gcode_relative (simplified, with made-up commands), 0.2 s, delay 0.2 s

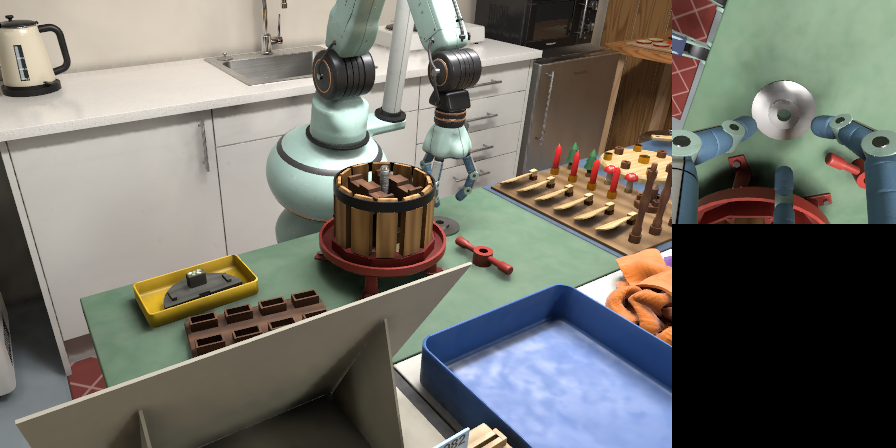R 357 -15 78, -1 0 -100, 100 -5 -1, 54, tips 0 -35 146, 30 17 147, -30 17 147. Base. Camera 1138 -778 576, -74 48 -47, 54 84 -1

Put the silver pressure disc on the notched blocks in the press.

G91 G1 X-0.9 Y0.6 Z-10.3 A0.0 B0.0 C0.0 S54.5
